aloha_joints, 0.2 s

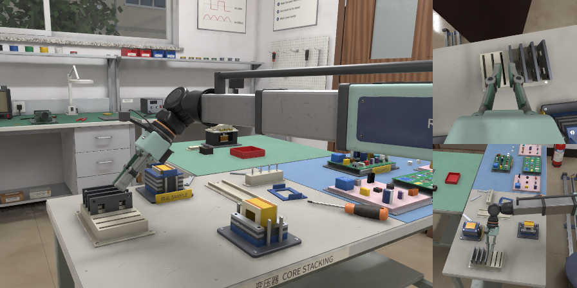R joints -10 88 143 143 42 -79 -78, 793 280 103, 4 67 -74, 99 -11 -5, 14. Torso joints 611. Base. Camera 25 510 343, 83 -52 -19, -53 -85 2
[-0.172, 1.531, 0.143, 0.143, 0.728, -1.386, -1.358, 0.15, 0.611, 0.000, 0.000, 0.000]

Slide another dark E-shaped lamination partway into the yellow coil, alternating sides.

[-0.169, 1.520, 0.155, 0.155, 0.782, -1.410, -1.478, 0.15, 0.611, 0.000, 0.000, 0.000]
